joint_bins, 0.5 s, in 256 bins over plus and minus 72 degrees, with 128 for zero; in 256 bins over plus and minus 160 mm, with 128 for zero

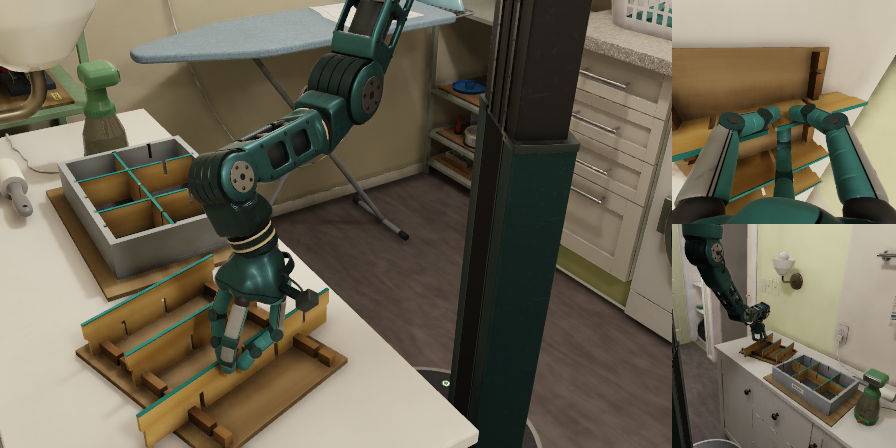R joints -51 31 59 20 -99 34, 376 418 62, 29 29 -91, 91 21 36, 12, tips 0 -14 153, 13 8 153, -12 7 153. Torso joints 811. Base. Camera 289 1136 689, -6 -86 -51, -100 7 0

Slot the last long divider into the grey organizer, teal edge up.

128 128 128 128 128 128 0 128 140 124 117 121 121 140 121 121 128 128 128 128
